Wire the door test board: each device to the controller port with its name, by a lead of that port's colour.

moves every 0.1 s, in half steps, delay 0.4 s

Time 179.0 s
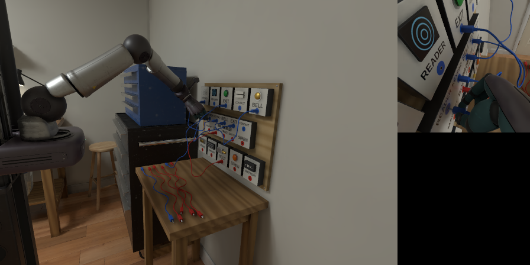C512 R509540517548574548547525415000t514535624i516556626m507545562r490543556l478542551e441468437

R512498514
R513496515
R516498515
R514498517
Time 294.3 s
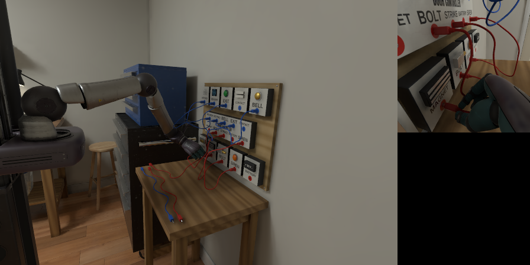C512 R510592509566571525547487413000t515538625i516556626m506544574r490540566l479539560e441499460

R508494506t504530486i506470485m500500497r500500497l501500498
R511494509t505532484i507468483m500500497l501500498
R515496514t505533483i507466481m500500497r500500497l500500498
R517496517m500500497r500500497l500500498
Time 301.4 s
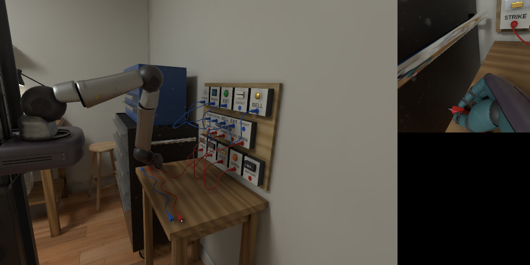C512 R433609514456570557579500561002t517534625i516558626m506544574r490540566l479539559e451492443

R519448479498510501500t500512496i502488496m500500497l500500498
R535432464498522504500t500508498i501492498m500500497r500500497l500500498
R550430460497532505500t500506498i501494498m500500497r500500497l500500498
R556436460495540507500m500500497r500501498
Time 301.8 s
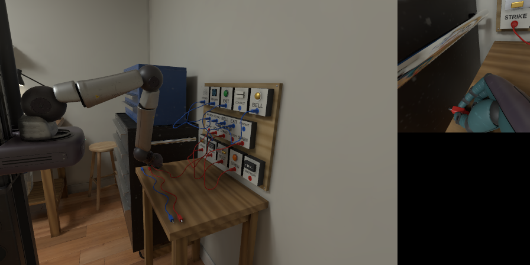C512 R433609514456570557579500561000t516535624i516557625m506544571r490540563l479540556e451491443

R555446469494546508500t500507498l500501499
R553452476494548508500r499502499
R551456483494550508500
R551458486494550508500t500508498i501492498
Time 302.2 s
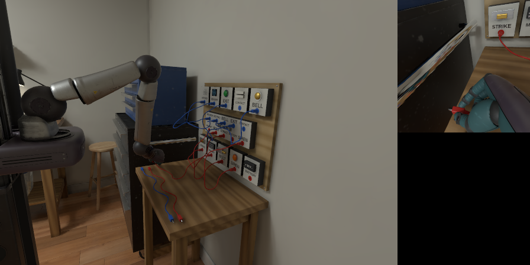C512 R439599509462570561586503551001t516535625i516557626m506544567r491540559l479540554e448480438

R549460487495550510500t500507498i501493498
R548462488495550510500t501508498i502492498
R548464491496550511500t501507498i501493498
R547464494498550510500
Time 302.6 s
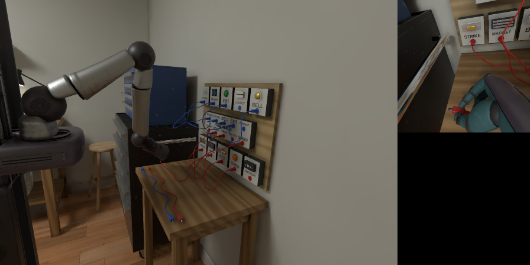C512 R448592506474570566595508529001t516535624i516558626m507544566r490542558l479541553e444472437

R549464495498550510500
R547466497498550510500
R548468498499550511500
R550472500501550510500
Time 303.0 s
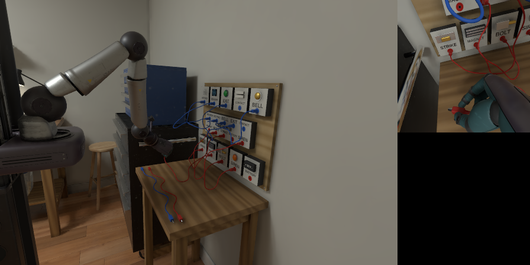C512 R457586504491571569599515498001t516535624i516558626m507544565r490542558l478541553e435462441

R554474501502550511500e444484540
R554478504502550511500e447490543
R556476507503550510500
R557478512503550510500i501492497
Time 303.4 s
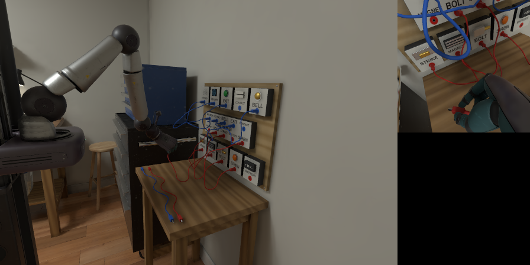C512 R466581504506572569594520471001t516535624i516558626m507544565r490542558l478541553e426457445

R558476516505550509500i501493497
R559474523505550509500
R561468525506550510500i501494498
R562460529506550510500
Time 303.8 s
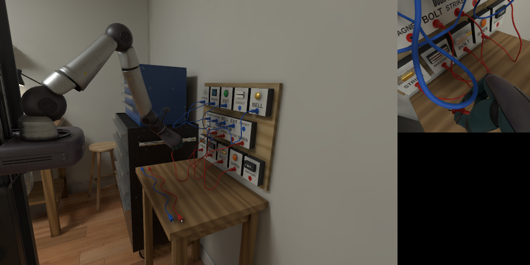C512 R476577505521572566581526447001t516535624i516558626m507544565r490542558l478541553e418456451

R566450528506550510500
R570438530508546509500
R567430529507540508500
R563432528505530506500
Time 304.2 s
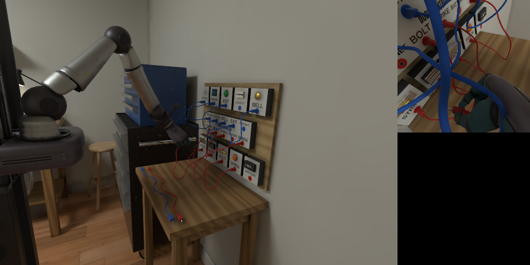C512 R486572509535571561562531428001t516535624i516558625m507544565r490542558l478541553e420458453

R555438524503520503500
R544450518
R529464512503504500500
R517478504
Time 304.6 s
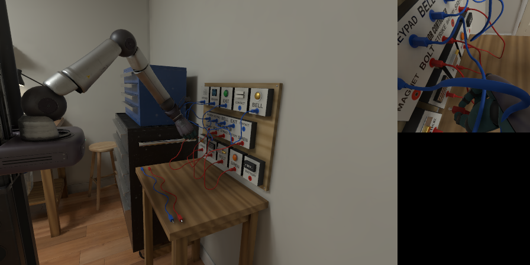C512 R498563514546571553541536416001t516535624i516558626m507544565r490542558l478541553e425462452

hold
hold
R500498500
hold
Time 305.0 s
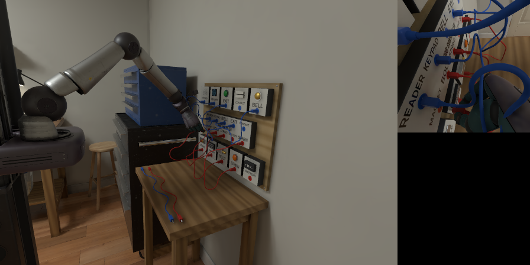C512 R505555517549571551535538414001t516535624i516558626m507544565r490542558l478541553e427463451

R499498498499500498500
R499498498489498493500
R500498500478494487500
R501498502470492481500
R500500500469492479500
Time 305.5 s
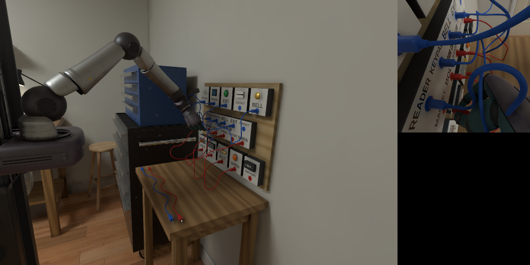C512 R506555517549571552535538415001t516535624i516558626m507544565r490542558l478541553e427463451

R500498500477496485500
hold
R500498497495500497500
hold
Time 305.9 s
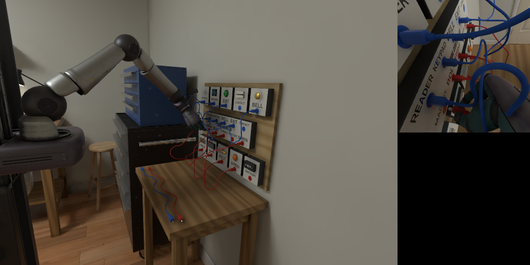C512 R506555517552573545540526412001t516535624i516558626m507544565r490542558l478541553e425466456

hold
hold
R499498498503496495500
R500498500505494490500
